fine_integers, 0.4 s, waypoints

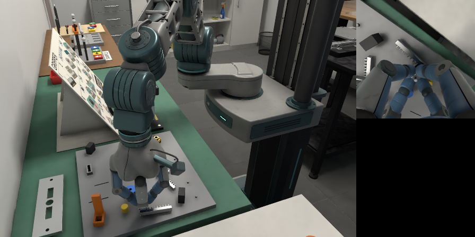R 500 318 897, 0 0 -100, 98 -18 0, 5, tips 0 -12 157, 12 0 157, 0 12 157, -12 0 157. Base. Camera 574 739 1359, -30 -80 -53, -93 36 -1
49987,31845,89662,24144,20075,-18,547,0,-1211,15679,1211,0,15696,0,1236,15673,-1235,0,15738,0,0,0

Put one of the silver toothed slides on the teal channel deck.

49456,29822,93601,24146,20077,-11,0,0,895,14350,-1798,0,13468,0,-1683,13545,1890,0,13492,-2,0,1
